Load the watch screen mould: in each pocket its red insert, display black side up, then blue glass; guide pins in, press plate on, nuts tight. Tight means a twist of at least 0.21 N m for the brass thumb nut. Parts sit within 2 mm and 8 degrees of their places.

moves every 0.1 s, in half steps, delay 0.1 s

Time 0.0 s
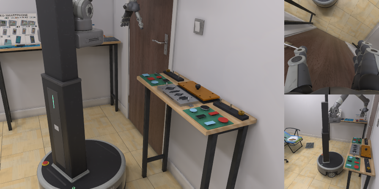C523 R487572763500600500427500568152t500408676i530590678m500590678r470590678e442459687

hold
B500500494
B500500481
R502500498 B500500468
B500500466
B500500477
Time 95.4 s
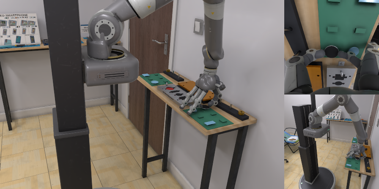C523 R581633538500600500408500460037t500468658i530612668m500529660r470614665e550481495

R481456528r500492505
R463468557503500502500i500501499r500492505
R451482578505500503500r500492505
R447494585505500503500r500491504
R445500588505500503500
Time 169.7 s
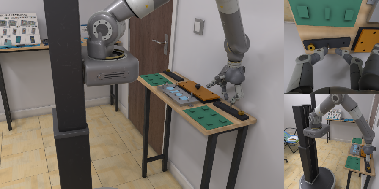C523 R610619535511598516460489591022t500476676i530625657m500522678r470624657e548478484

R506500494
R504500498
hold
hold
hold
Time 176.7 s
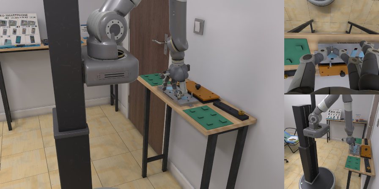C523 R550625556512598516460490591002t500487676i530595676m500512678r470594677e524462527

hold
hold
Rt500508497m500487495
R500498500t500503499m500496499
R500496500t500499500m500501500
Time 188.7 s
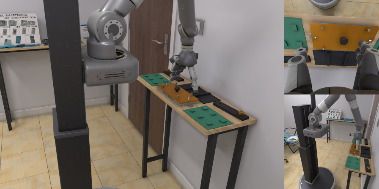C523 R561614571506600503460500592152t500409676i530591678m500590679r470623659e527463524

R534504469t500511499i500488500m500489499
R554508450500496500500t500511500i500488500m500489500
R570508439500494500500t500510500i500489500m500489500
R578508432500494500500t500508500i500489500m500488500
R578510429500494500500t500507500i500489500m500489500
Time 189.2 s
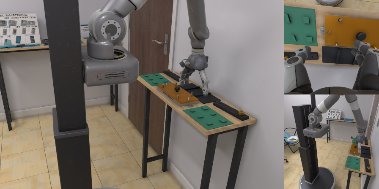C523 R574616559507600503456500590130t500422676i530575678m500575678r470622660e532465517

R578510429500494500500t500506500i500489500m500489500
R579510430499494497500t500506500i500489500m500489500
R579510430499494497500t500507500i500489500m500489500
R577510431500494500500t500508499i500489500m500489500
R578510432501494498500t500509499i500488500m500488500
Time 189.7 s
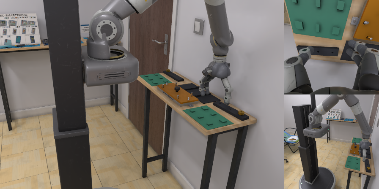C523 R596619540507600503451501587104t500431677i530558678m500558678r470622660e542471502

R577510431499494497500t500509500i500488500m500488500
R573508434498494499500t500509500i500488500m500488500
R566508441498494499500t500510500i500488500m500488500
R547506458501496498500t500510500i500488500m500488500
R527504477501498498500t500510500i500488500m500488500
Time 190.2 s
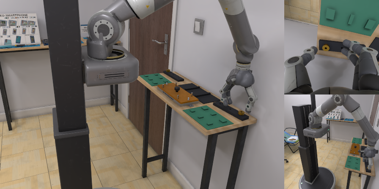C523 R616622522507600503446501584074t500443676i530541678m500541678r470622660e550481488

R513500489t500511500i500495500m500494500
R507500495t500512500i500495500m500495500
Rt500512500
Rt500512500
Rt500503499i500497499m500497499
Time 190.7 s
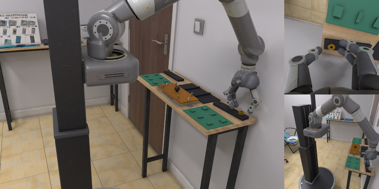C523 R619622519507600503445501584049t500458676i530532678m500531678r470622660e551483486

Rt500511497i500490497m500490497r500500499
Rt500502500i500499500m500499500r500503497
Rt500511498i500494499m500494499r500501499
Rt500501501i500505501m500505501r500505495
Ri500504501r500503497
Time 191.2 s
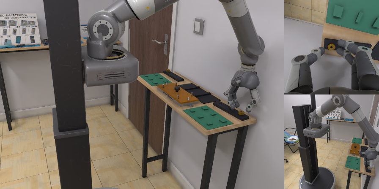C523 R619622520507600503445501584034t500468675i530526677m500525677r470620661e551483486

Rm500505501r500505496
Rr500503497
R500502500t500502500i500498500m500499500r500506495
R501514498t500504499i500496499m500497499r500503497
R501528498t500502500i500498500m500498500r500505496
R501532498t500506499i500496499m500496499r500502498
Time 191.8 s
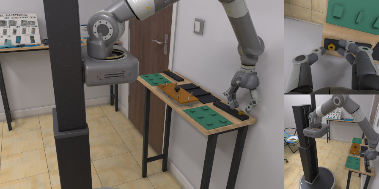C523 R619623519507600503445501584037t500469675i530529678m500529678r470621660e552484486

R500524500t500499500i500501500m500501500r500504496
R500512500t500499501m500501501r500504496
Rt500498501
hold
hold
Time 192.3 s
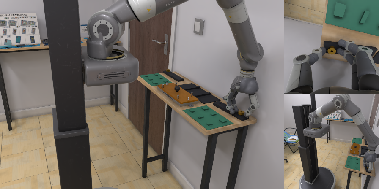C523 R619628519507600503445501584035t500470676i530528678m500528678r470621660e554487486

Rt500504500i500497500m500496500r500504496
Rt500511500i500489500m500490500
Rt500504499i500498500m500497499r500503497
Rt500510497i500493498m500492498r500500499
R499500502t500511496i500494498m500492497r500497502
R499488502i500493498m500491497r500496503
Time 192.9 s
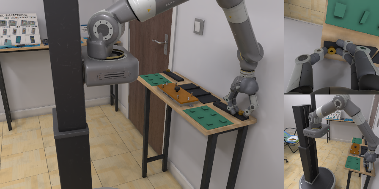C523 R619628519507600503445501584024t500476675i530521677m500523678r470618663e554487486

R496474502t500510497i500495499m500490497r500498502
R483458509500502500500t500510497i500496499m500487497r500499500
R465452521500504500500t500506498i500499500m500489497r500499501
R439468538502510501500t500504499i500502501m500490498r500497502
R418488550502514501500t500503499m500490497r500492505
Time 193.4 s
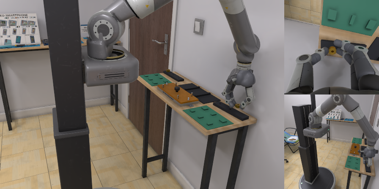C523 R613619523508600503447501585022t500479675i530515675m500524678r470612667e549480487

R410498552502516501500t500504499i500502501m500489497r500495503
R407498553503516502500t500507498i500499500m500488496r500496503
R407500553503516502500t500509497i500497499m500487496r500496502
R409500554502516504500t500511496i500496498m500486495r500497502
R409500554502516504500t500512496i500495498m500484495r500499500
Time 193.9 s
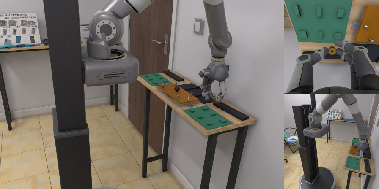C523 R588619537507600505461498592022t500478675i530515676m500524678r470604673e540469499

R409500554503516502500t500513495i500496498m500483494r500499500
R413500551503516502500
R420500546501514503500t500514495i500497499m500481493r500496502
R447506532501508503500r500495502
R474512517502504501500
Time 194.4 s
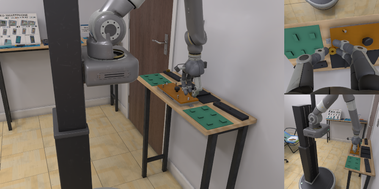C523 R565619551507600506475496597021t500479675i530510674m500524678r470601674e531462514

R493510505m500480493r500496502
R497506501r500496501
R500504500
hold
hold
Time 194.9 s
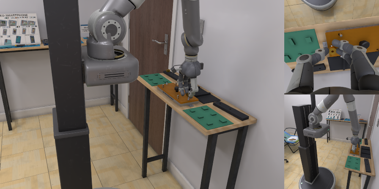C523 R563621553507600507476495597021t500480675i530509673m500524679r470594676e530463517

hold
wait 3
R498502499
R499504497
R499506497
R499506497
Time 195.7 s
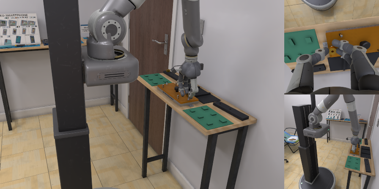C523 R563622552506600507476495597021t500480675i530509673m500524679r470594676e531463517

R500508500
R500508500
R500508500t500512496m500479492
R500506500500504500500
R500504500499520502500
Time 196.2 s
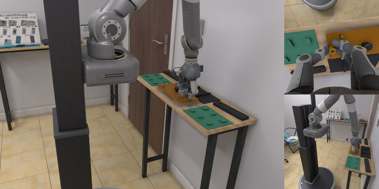C523 R563624552506600507476495597021t500480675i530509673m500524679r470594676e532465518

R498502499500540504500
R497500501501568505500
R497500501500590507500
R499500502499600509500
R499500502499602509500
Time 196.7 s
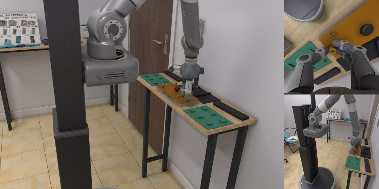C523 R563625553504600504535495593021t500479675i530509673m500524678r470594676e530465523

R499500502499602506500
R499500502497600505500
R499500502497600505500
R501500503498600503500
R501500503499600502500
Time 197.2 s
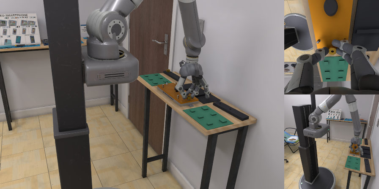C523 R562625553500600500598499522021t500479675i530509673m500524678r470594676e525466533

R499500502500602500500
R501500503500602500500
R501500503500600500500
R502500501500600500500
R502500501500600500500
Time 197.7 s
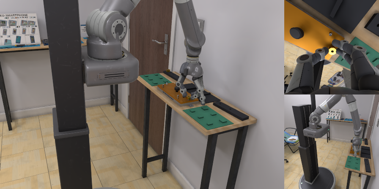C523 R563625554500600500572500431021t500479676i530509673m500523678r470594676e518468543

R502500501500600500500
R502500501500594500500
R502500501500556500500
R502500501500518500500
hold
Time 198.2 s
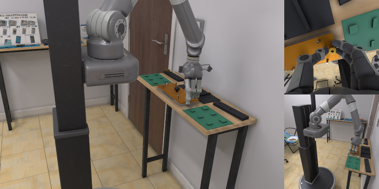C523 R563625554500600500506500400021t500479676i530509673m500524678r470594676e512471553

hold
R498500496t500510497m500484495
R498498492t500503499m500494499
R498494492500492500500t500499500i500501500m500501500
R499490495500480500500t500499499i500502500m500503500
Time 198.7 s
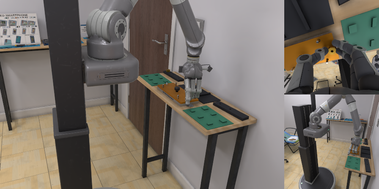C523 R563624554500600500507500400023t500477676i530509673m500523678r470594676e512471552

R500486496500458500500t500498499i500504500m500504500
R499482497500436500500t500497499i500505500m500505500
R501486498502414501500t500496500i500508502m500501500r500507497
R500490500502398501500i500509503r500515492
R500496500500392500500i500509504r500521488
